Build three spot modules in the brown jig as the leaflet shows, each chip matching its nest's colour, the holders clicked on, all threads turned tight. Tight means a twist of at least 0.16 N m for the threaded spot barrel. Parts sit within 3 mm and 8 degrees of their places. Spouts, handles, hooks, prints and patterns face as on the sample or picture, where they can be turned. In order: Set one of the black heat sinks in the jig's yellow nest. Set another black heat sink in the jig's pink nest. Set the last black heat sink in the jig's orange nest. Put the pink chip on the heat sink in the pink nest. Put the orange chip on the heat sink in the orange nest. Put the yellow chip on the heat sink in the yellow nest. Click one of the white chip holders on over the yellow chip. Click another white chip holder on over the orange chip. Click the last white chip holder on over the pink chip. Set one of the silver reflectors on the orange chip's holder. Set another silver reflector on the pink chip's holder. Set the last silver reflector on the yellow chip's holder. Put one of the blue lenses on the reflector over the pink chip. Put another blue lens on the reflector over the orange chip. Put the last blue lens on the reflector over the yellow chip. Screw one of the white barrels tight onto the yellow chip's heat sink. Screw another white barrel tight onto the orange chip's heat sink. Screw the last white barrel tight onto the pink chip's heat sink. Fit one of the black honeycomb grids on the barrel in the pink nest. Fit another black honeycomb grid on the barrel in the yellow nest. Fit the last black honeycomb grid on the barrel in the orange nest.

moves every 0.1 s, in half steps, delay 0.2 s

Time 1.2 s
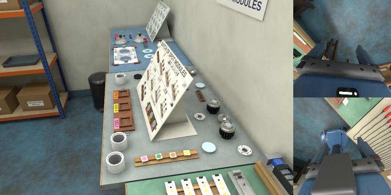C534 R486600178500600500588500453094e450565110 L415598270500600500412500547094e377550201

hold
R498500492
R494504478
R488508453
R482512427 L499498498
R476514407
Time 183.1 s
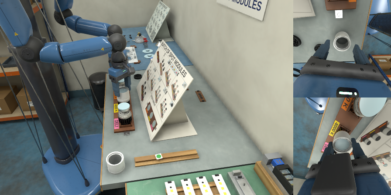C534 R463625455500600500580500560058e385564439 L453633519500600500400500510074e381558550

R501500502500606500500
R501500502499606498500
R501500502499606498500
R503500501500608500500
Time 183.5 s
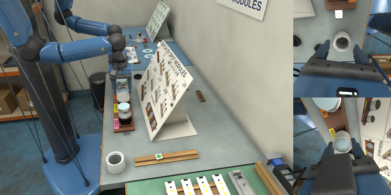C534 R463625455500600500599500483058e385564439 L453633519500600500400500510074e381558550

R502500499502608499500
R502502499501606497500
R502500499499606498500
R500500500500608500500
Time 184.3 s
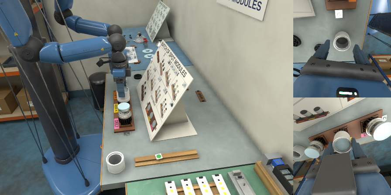C534 R463625455500600500477500403058e385564439 L453633519500600500400500510074e381558550

R500502500500606500500
R500502500500608500500
R500502500500608500500
R500502500500606500500
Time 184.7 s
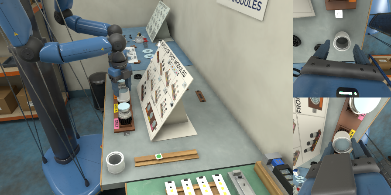C534 R463625455500600500413500450058e385564439 L453633519500600500400500510074e381558550

R502500499500606500500
R502500499500608500500
R500500500499606498500
R500500500499606498500
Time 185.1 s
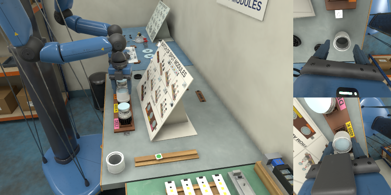C534 R463625455499600500404499529058e386564439 L453633519500600500400500510074e381558550

R500500500501600497510
R502500499502562499508
R502500499500520500500
hold
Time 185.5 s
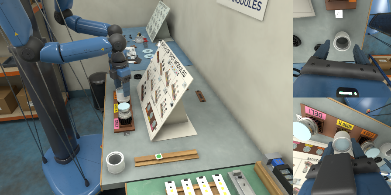C534 R463625455500600500450500587058e385564439 L453633519500600500400500510074e381558550

R498500501499492498500
R498500501500456500500
R500500500500418500500
R500500500500402500500
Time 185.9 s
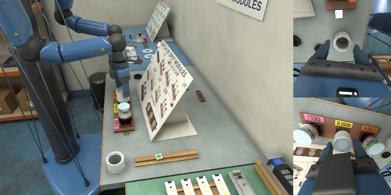C534 R463625455500600500447500585066e385564439 L453633519500600500400500510074e381558550

R500500500500398500500
R500500500500396500500
R500500500500398500500
R500500500500398500500
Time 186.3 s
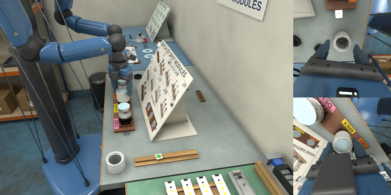C534 R464625455500600500403500526066e385564439 L453633519500600500400500510074e381558550

R500500500500398500500
R500498500500398500500
R498498501500406500500
R498500501500442500500
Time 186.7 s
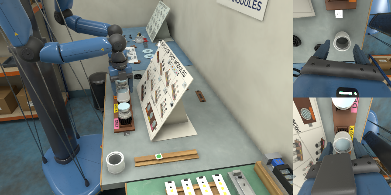C534 R464625455500600500413500450066e385564439 L453633519500600500400500510074e381558550

R500500500501480502500
hold
R500500500500500500485
hold
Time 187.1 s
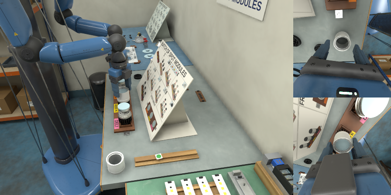C534 R464625455500600500436500423066e385564439 L453633519500600500400500510074e381558550

hold
hold
hold
hold
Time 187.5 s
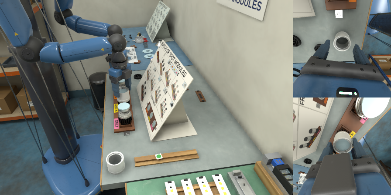C534 R463625455500600500436500423058e385564439 L453633519500600500400500510074e381558550

R500500500500508500500
R500500500500546500500
R500500500500586500500
R500500500500602500500
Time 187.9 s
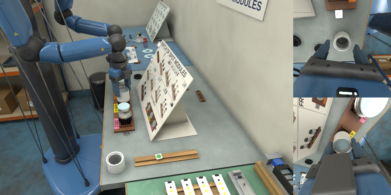C534 R463625455500600500425500434058e385564439 L453633519500600500400500510074e381558550

R500500500500604500500
R500500500500606500500
R500500500500608500500
R501500502500608500500
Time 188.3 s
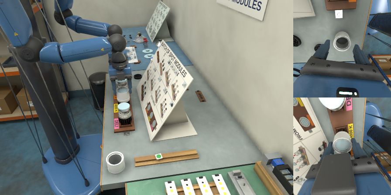C534 R463625455500600500400500507058e385564439 L453633519500600500400500510074e381558550

R501500502500600500500
R502498499500568500500
R501498497500532500500
hold
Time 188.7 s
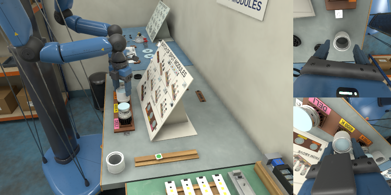C534 R463625455500600500425500567059e385564439 L453633519500600500400500510074e381558550

hold
R500500500499504498515 L500506500
L500516500
L500526500
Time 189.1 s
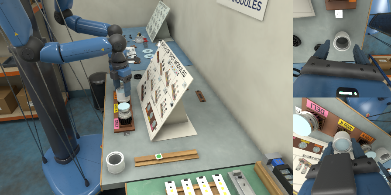C534 R463625455500600500428500569058e385564439 L453633519500600500400500510074e381558550

R500500500 L500530500
L500524500
R500498500 L500516500500500500477
R500486500 L500508500
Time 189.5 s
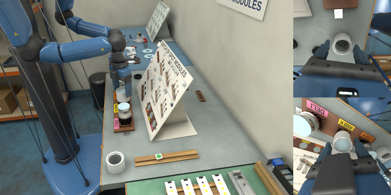C534 R464625455500600500429500570073e385564439 L453639519500600500400500510074e382559550

R499472498
R499458494500494500500
R500452482500484500500
R499464453501462502500
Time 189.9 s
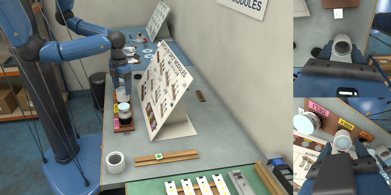C534 R463620455500600500428500569073e385564439 L453640519500600500400500510058e383559550

R499482427501440502500
R501496408500426500500
R501504399500418500500 L500496500
R500508397500416500500 L500486500
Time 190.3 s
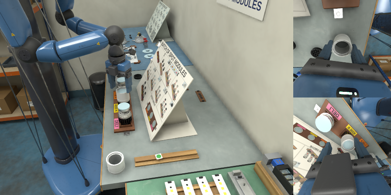C534 R463615440500600501406500534073e384564437 L453640519500600500400500510058e383559550

R501512399497416499500 L499472498
R501514399497416499500 L500448491500496500500
R500516397500416500500 L504426480500490500500
R500518397500416500500 L508420458500482500500
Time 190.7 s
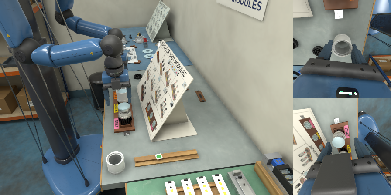C534 R463617417500600500404500471073e385564434 L453633518500600500400500508058e382558551

R501518396497414499500 L511424438501474502500
R501520396497414499500 L514432426499468503500
R502522398498416501500 L517440418498466501500
R501524399500418500500 L517450413500464500500
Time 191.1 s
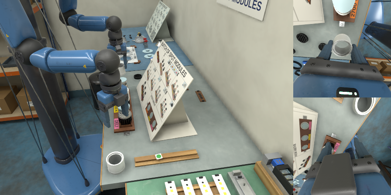C534 R463621395500600501441500419073e391563428 L455617506500600500401500489058e390561552

R501526403499422498500 L515462414500464500500
R500530420497434499500 L512482427500470500500
R501534439497450499500 L510500444498476501500
R501530466500470500500 L506514468498486501500
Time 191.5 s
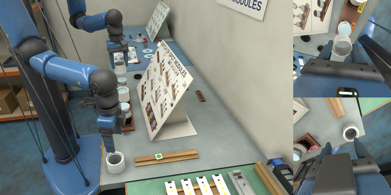C534 R463627374500600501495501400073e398560419 L459609488500600501406500465058e404564545

R501522488498488501500 L502518490
R501510497497496499500 L500512500500498500500
L499504503
hold
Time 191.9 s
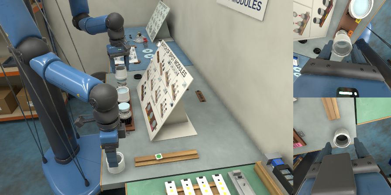C534 R463633369500600500509500400073e400558416 L460612484500600500409500458058e407564542

hold
hold
L500508500
L501518502
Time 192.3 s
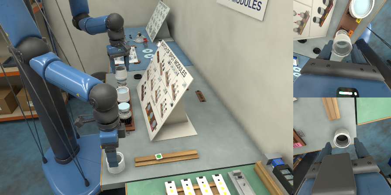C534 R463633369500600500509500400073e400558416 L459612484500600500409500458058e407564543

L501524502
L500526500
L498526501
L498526501
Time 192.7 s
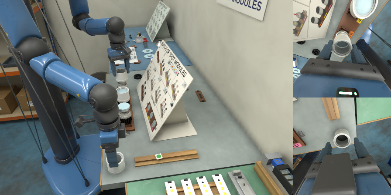C534 R463633369500600500509500400073e400558416 L460617484500600500409500458058e407564543

L500526500
L500524500
L500522500
L500516500
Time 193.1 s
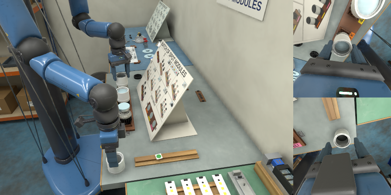C534 R463633369500600500509500400073e400558416 L460623484500600500409500458058e406564543

L500508500
L500502500499500498504
L500502500
R500500500
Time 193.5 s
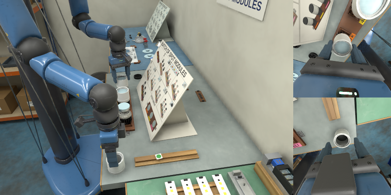C534 R463633369500600500509500400073e400558416 L459625484500600500409500458058e406564543

hold
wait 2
L500502500500546500500
L500502500500590500500
L500502500498604501500
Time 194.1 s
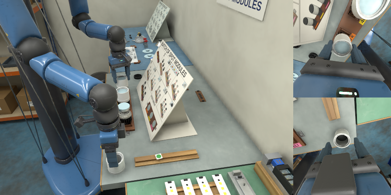C534 R463633369500600500509500400073e400558416 L460625484500600500407500463058e406564543

L501502502498608501500
L500502500500608500500
L500502500500608500500
L500502500500608500500
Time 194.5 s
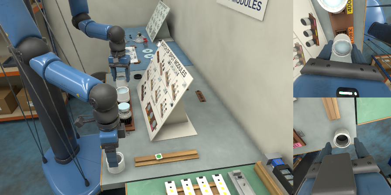C534 R463633369500600500509500400073e400558416 L459625484500600500408500540058e406564543

L501502502500606500500
L500502500500608500500
L500502500500608500500
L500502500500608500500
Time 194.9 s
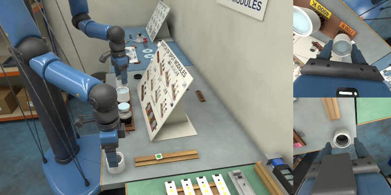C534 R463633369500600500509500400073e400558416 L459625484500600500466500594058e406564543

L502502499500608500500
L502502499500606500500
L500502500500606500500
L500502500499608498500
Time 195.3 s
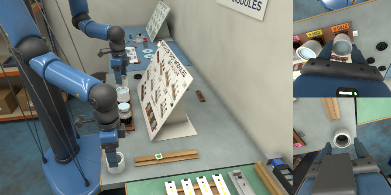C534 R463633369500600500509500400073e400558416 L459625484500600500545500589058e406564543

L500502500500608500500
L502502499500608500500
L500502500500608500500
L500502500499608498500
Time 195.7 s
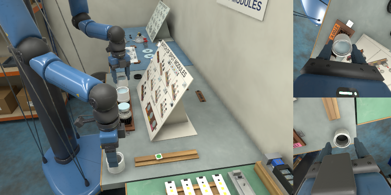C534 R463633369500600500509500400073e400558416 L459625484500600500596500528058e406564543

L500502500499608498500
L502502499500608500500
L502502499500606500500
L500502500499606498500
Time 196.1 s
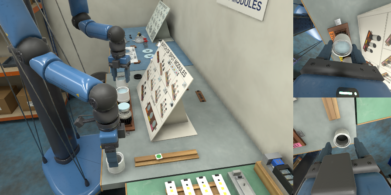C534 R463633369500600500509500400073e400558416 L459625484500600500586500450058e406564543

L500502500499608498500
L503502501500608500500
L503502501500608500500
L500502500499608498500
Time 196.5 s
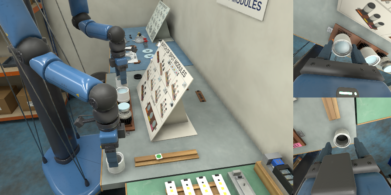C534 R463633369500600500509500400073e400558416 L459625484500600500523500403058e406564543

L500502500499600498510
L501502502500562500508
hold
L501502502500504500500
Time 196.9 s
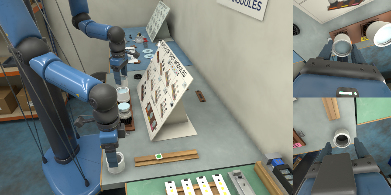C534 R463633369500600500509500400073e400558416 L459625484500600500451500413058e406564543

hold
L500500500
L500500500500492500500
L500500500500454500500
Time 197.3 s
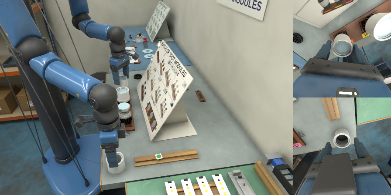C534 R463633369500600500509500400073e400558416 L460626484500600500447500415066e406564543

L500498500500414500500
L500498500500398500500
L500500500500394500500
L500500500500394500500
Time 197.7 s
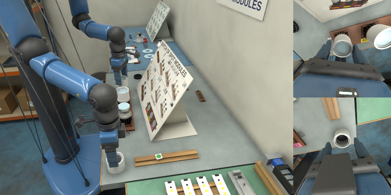C534 R463633369500600500509500400073e400558416 L460626484500600500489500401066e406564543

L498500501500394500500
L498500501500394500500
L500498500500392500500
L500498500500392500500
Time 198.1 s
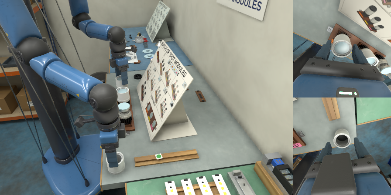C534 R463633369500600500509500400073e400558416 L460626484500600500564500423066e406564543

L500500500500394500500
L500500500500394500500
L500500500500394500500
L500500500500394500500
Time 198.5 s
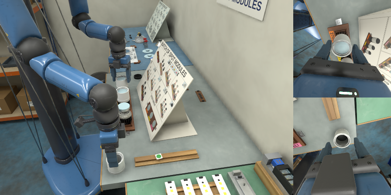C534 R463633369500600500509500400073e400558416 L460626484500600500600500495066e406564543

L500500500500394500500
L500498500500394500500
L500498500500394500500
L500500500500394500500
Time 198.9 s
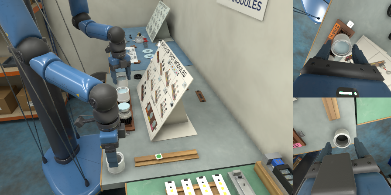C534 R463633369500600500509500400073e400558416 L460626484500600500572500569066e406564543

L500500500500394500500
L500500500498392501500
L498498501498392501500
L498498501500394500500
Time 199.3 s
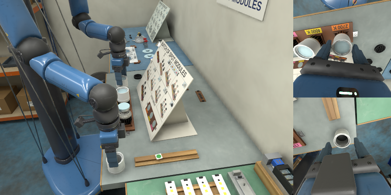C534 R463633369500600500509500400073e400558416 L460626484500600500499500600066e406564543

L500500500500394500500
L500500500500394500500
L500500500500394500500
L500498500500394500500
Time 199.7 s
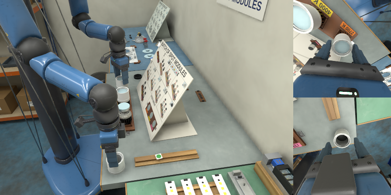C534 R463633369500600500509500400073e400558416 L460625484500600500426500568066e406564543

L500498500500392500500
L500500500500392500500
L500500500500402500500
L500500500500440500500
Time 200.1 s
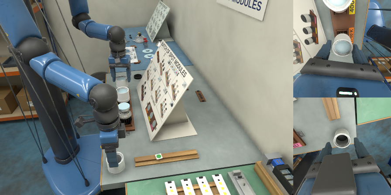C534 R463633369500600500509500400073e400558416 L460625484500600500400500492066e406564543

L500500500500480500500
hold
L500500500500500500485
hold
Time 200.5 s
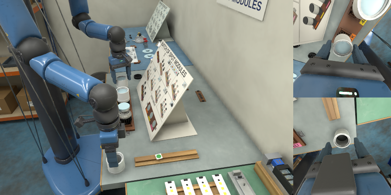C534 R463633369500600500509500400073e400558416 L460625484500600500410500456066e406564543

hold
hold
hold
hold
hold
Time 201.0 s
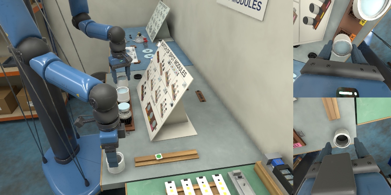C534 R463633369500600500509500400073e400558416 L460625484500600500410500456059e406564543

hold
L498498501500546500500
L498500501500590500500
L500500500500606500500
L500498500500606500500
L500498500500606500500
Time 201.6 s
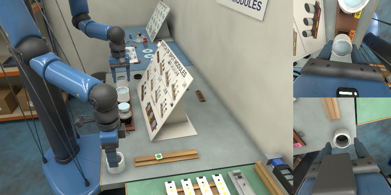C534 R463633369500600500509500400073e400558416 L460626484500600500400500509059e406564543

L500500500500606500500
L500500500502608499500
L501500502502606499500
L501500502500606500500
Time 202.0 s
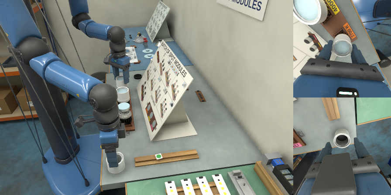C534 R463633369500600500509500400073e400558416 L460626484500600499439501579059e406564543

L501500502500606500500
L500500500502608499500
L500500500502608499500
L501500502502608499500
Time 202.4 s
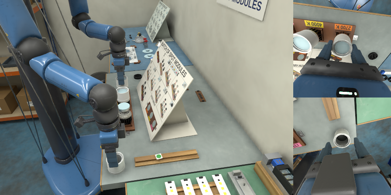C534 R463633369500600500509500400073e400558416 L459626484500600499515501599059e406564543

L501500502501606497500
L501500502501606497500
L501498502501606497500
L503498501501608497500
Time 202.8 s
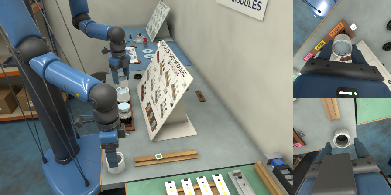C534 R463633369500600500509500400073e400558416 L459626484499600499582501557059e406564543

L503498501501608497500
L503498501501606497500
L503498501499606498500
L503500501499606498500
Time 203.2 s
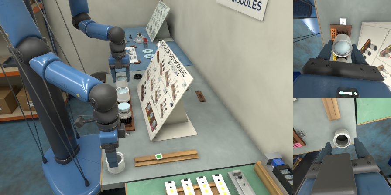C534 R463633369500600500509500400073e400558416 L459626484499600500598501478059e406564543

L502500499499606498500
L502498499501608497500
L502498499499606498500
L502498499499606498500
